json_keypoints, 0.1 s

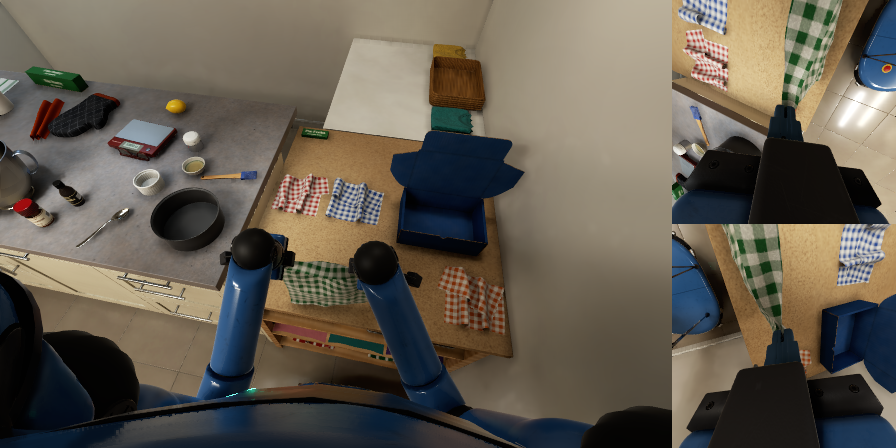R 416 -32 279, 36 -1 -93, 93 0 36, 2. L 417 181 279, 36 0 -93, -93 0 -36, 1. Base. Head 7 56. Camera 101 8 944, 55 7 -83, 12 -99 0
{"right": {"points": [372.6, -31.3, 390.3, 406.0, -32.1, 274.5, 426.5, -32.2, 282.5]}, "left": {"points": [373.6, 180.9, 390.3, 407.4, 180.6, 274.6, 427.4, 180.6, 282.4]}, "base": [0.0, 0.0, 0.000], "head": [0.120, 0.979]}

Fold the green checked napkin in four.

{"right": {"points": [396.3, -31.6, 375.7, 426.4, -31.8, 259.1, 445.5, -31.9, 265.8]}, "left": {"points": [397.2, 181.8, 375.6, 427.3, 181.0, 259.0, 446.7, 180.9, 265.8]}}
